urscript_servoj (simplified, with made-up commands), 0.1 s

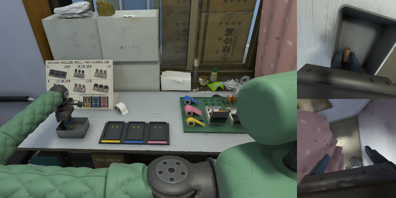R joints -30 128 29 93 122 -82 20, 755 -518 278, 0 0 -100, 0 -100 0, 110. L joints 84 95 -87 101 90 -87 -84, 569 769 20, 0 0 -100, -100 0 0, 25. Torso joints 457. Base. Camera -219 263 726, 83 8 -56, 6 -100 -4
right: servoj([-0.5203, 2.2283, 0.5007, 1.6283, 2.1267, -1.4294, 0.3484])
right: rq_move(0)
left: servoj([1.4584, 1.6532, -1.5115, 1.7615, 1.5654, -1.5109, -1.4588])
left: rq_move(197)
set_torso([0.457])
set_base([0.000, 0.000, 0.0000])

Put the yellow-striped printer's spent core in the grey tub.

left: servoj([1.4586, 1.6535, -1.5111, 1.7625, 1.5646, -1.5111, -1.4580])
set_base([0.000, 0.000, 0.0001])
